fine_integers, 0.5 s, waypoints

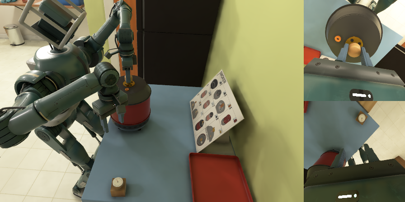R 421 -293 305, 0 0 -100, -50 -87 0, 58. L 367 20 307, 0 1 -100, -38 93 1, 36. Base. Camera 660 -734 803, -17 76 -62, 97 24 2
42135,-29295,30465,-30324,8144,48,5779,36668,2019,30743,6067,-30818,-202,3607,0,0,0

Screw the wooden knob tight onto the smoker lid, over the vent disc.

42172,-29271,30451,-30324,8145,57,5779,36779,1924,30704,-10966,-29350,-89,0,-35,-29,-2
